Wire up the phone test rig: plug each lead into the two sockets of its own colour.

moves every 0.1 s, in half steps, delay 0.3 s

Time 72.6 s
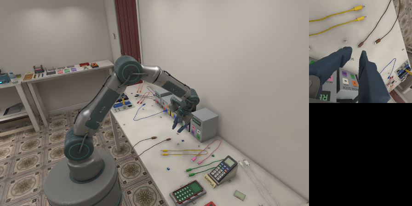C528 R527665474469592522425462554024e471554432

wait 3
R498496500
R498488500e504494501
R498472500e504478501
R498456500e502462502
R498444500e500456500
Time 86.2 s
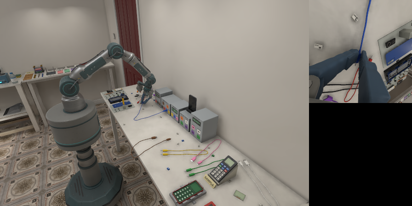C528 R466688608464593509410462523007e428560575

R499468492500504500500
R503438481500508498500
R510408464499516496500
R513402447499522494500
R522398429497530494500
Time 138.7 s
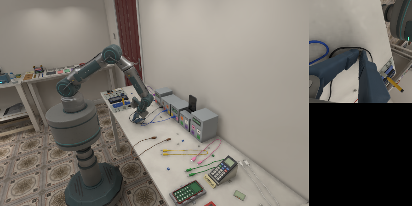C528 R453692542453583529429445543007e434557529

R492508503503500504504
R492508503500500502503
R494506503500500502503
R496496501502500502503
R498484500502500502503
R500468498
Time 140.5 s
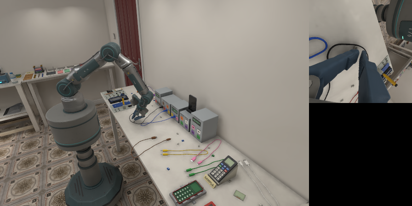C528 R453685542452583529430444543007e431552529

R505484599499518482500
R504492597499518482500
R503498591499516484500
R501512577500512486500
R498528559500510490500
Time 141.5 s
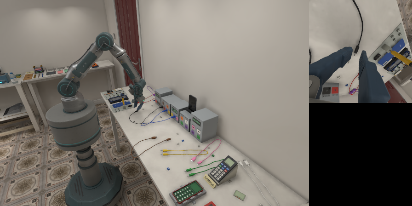C528 R455681576477591535429460559023e421540548

hold
hold
R495516505500510500488
R491532510500520500500
R491538510500518500500
R495526509
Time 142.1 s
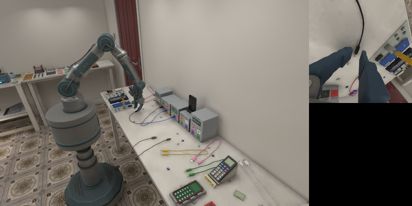C528 R455684577478591535430461559023e423542548

R495520507
R497516507
R496512503
R496510503
hold
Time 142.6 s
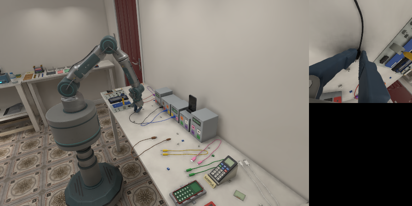C528 R454691579482591537436460566011e426546550

hold
R496510503500500500497
hold
hold
hold
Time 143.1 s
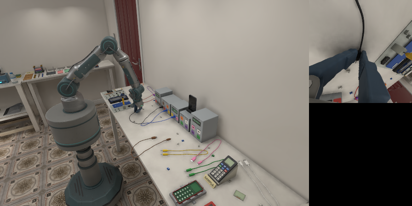C528 R454692580482591537436461566010e427547550

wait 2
R496508503
R496500503
R496488503
R496472503
R496460501
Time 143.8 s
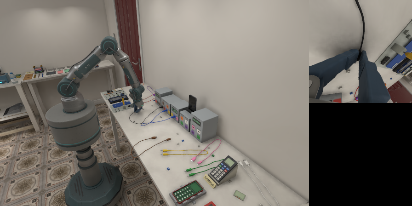C528 R454692580481591537436460566007e427547550

R496468499
hold
hold
hold
R499470492
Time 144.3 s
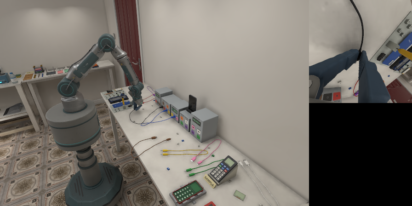C528 R454686580482591537436461566007e423543550

R499438480
R499414456
R497410434
R501412411498502498500
R503418398495504497500
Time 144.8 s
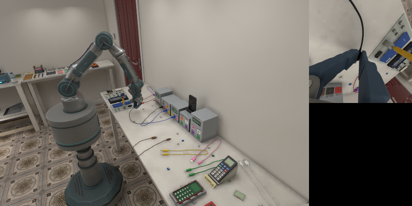C528 R454681578482591537436461566007e420539548

R502420392493508495500
R500416394491508493500
R499402411488510492500
R498388431488510492500
R499374458488510492500
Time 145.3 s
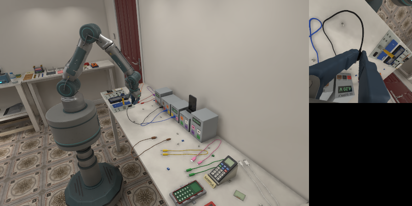C528 R455658553487593535437465569007e405526536

R499372482488512492500
R495392521486512492500
R491430554486512492500
R489496581486512492500
R491554593489512494500
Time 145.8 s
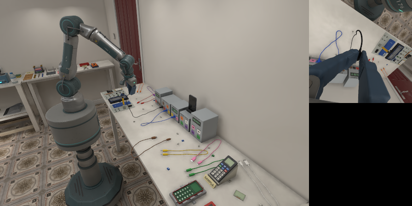C528 R455629541497596527442476578007e381514533

R495594590491510493500
R504606581491510493500
R511614567491510493500
R522618557493510493500
R533616553493508495500
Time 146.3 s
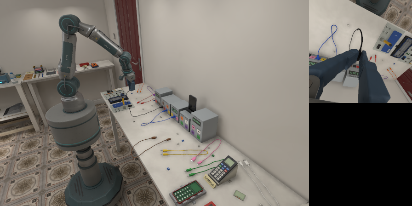C528 R454637561505599516449489585007e376512540

R546610555495506495500
R564594564
R577578570
R587564572
R589558568
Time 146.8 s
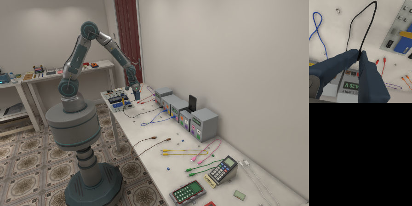C528 R462665576509599508455497589007e399523553

R583552557
R572546542
R556538529
R542528521
R524516510
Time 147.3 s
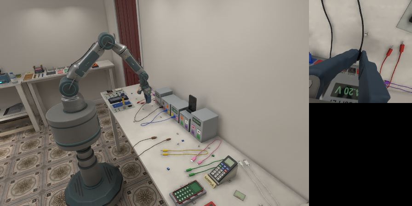C528 R484681592510599508455497589007e418542565

hold
hold
hold
hold
R511496506
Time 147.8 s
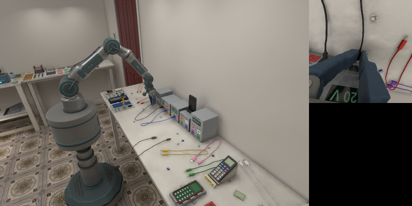C528 R491686596510599509455497589007e425551568

R520496513
R523496514
R516498511
R515498508
R517498507
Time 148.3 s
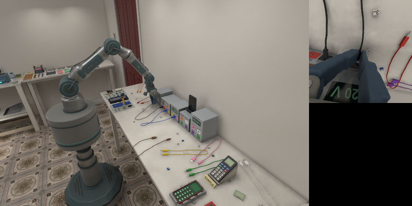C528 R494686597510599509455497589007e426552568

R513498506
R509498505
hold
hold
R502498502502500498507
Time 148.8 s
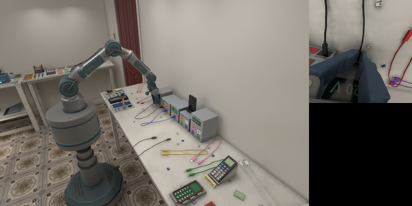C528 R497686599510599509455497589007e427555569

R498498500
R496498501
R489498498
R470498489506500497500
R454500481513502492500
R464506480516502489500
R485512486515504491500
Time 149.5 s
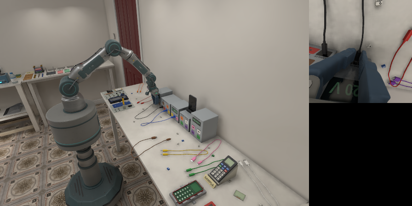C528 R497686599510599509455496589014e427554569

R501512492509504494500
hold
hold
hold
hold
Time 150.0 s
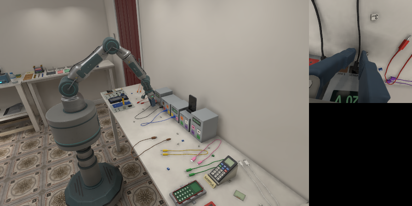C528 R491689595517597519457490590014e425550565

R500498500500498500494
hold
R507496503
R513496506
R520494511
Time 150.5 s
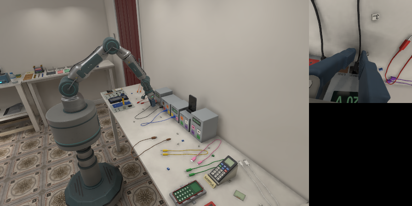C528 R491689595517596520456490589014e425550564

R527490514
R533486517
R540484520
R535486516
hold
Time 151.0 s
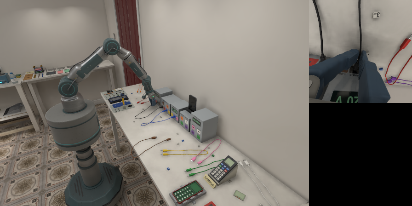C528 R493688596516597519456489589007e426551565

hold
R515492508503502491523
R500496500
R494492499
R489486496
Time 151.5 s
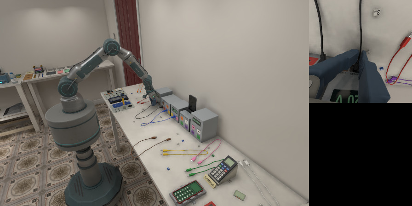C528 R493688596514597519456489589007e427553565

R478468492
R471454483
R470444477500496500500
R476446468498494502500
R487450445495488505500
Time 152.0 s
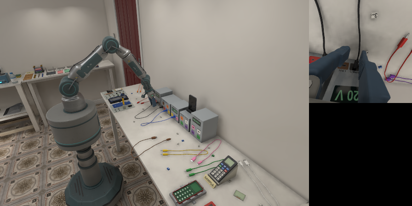C528 R491685595517596520457490590030e424548564

R495458424493480505500
R504466406491474506500
R509474397489472508500
R512478394487470508500
R514480392485468507500
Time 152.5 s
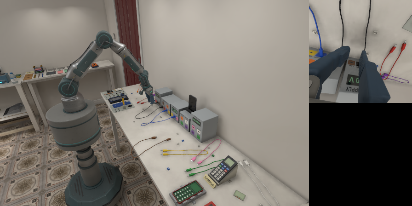C528 R487673582513597518447491585030e418538557

R514482392485466507500
R512482394485468505500
R513482396485472505500
R512482403486474502500
R509488411488478502500
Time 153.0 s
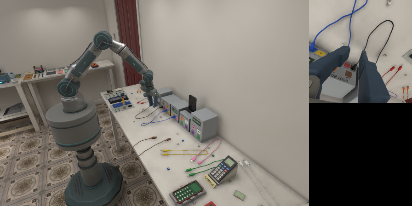C528 R490668555503599510427495568030e419538545

R507492424490484502500
R506496440494490501500
R504496455496494501500
R500498474
hold
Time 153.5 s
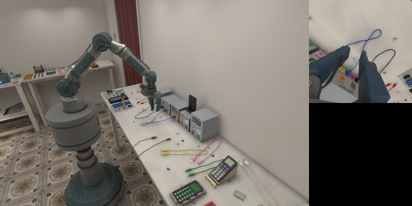C528 R493665533500600501415499553030e421539536

hold
hold
hold
hold
B494506500
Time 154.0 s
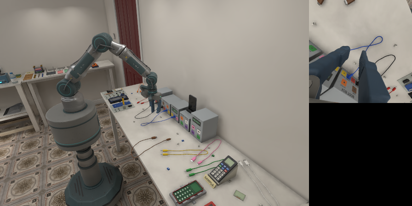C528 R494666528499600500414499551030e421539533

B483515500
B471526500
B462534500
R496496501500500498500 B456540500
B455542500
B457539500
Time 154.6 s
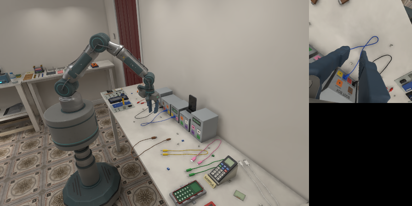C528 R487666530499600500414499552030e413539535

B464533500
B473524501
B485514501
hold
hold
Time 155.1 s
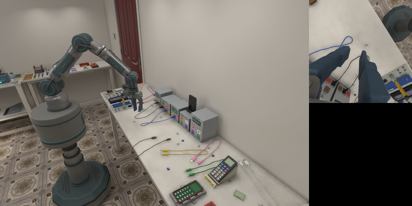C528 R458665537500600500414500552030e386539541

hold
hold
hold
hold
hold
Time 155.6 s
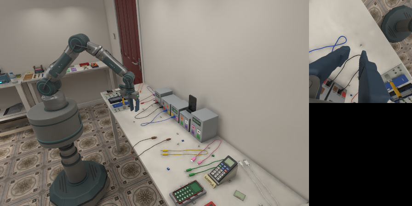C528 R454666538500600500414500551030e381540543

R500522500
R502548498
R504568497
R506566497
R504556499
